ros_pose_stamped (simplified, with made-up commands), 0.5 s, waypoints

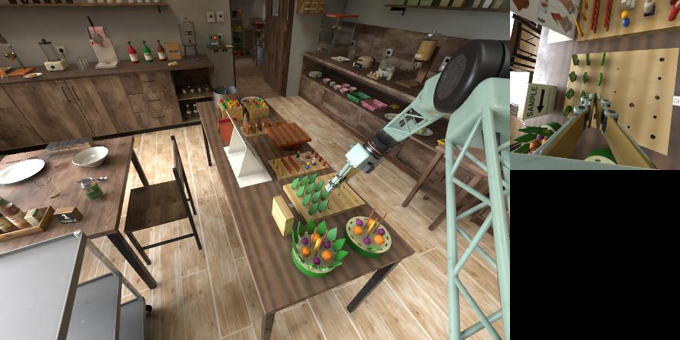R 842 390 79, -29 40 -87, 73 -49 -47, 4. Base. Camera 49 260 788, 62 45 -64, 59 -80 0
pose: {position: {x: 0.8421, y: 0.3899, z: 0.0795}, orientation: {x: -0.863, y: -0.437, z: 0.038, w: 0.253}}
gripper: {position: 0.0045}
base: {forward: 0.0000, left: 0.0000, turn_left: 0.000}

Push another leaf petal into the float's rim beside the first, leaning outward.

pose: {position: {x: 0.8141, y: 0.3622, z: 0.1267}, orientation: {x: -0.727, y: -0.662, z: -0.036, w: 0.179}}
gripper: {position: 0.0056}
base: {forward: -0.0001, left: 0.0001, turn_left: 0.000}
